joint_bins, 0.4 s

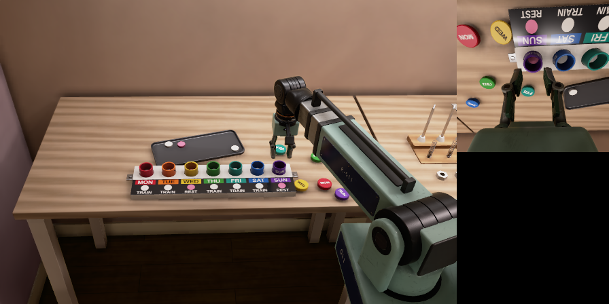R joints 70 90 37 37 0 -90 19, 230 -503 945, 0 0 -100, 100 1 0, 38. Torso joints 684. Base. Camera 467 568 1842, -5 -77 -64, -100 4 3

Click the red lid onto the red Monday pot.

129 128 128 128 128 128 127 101 128 114 128 128
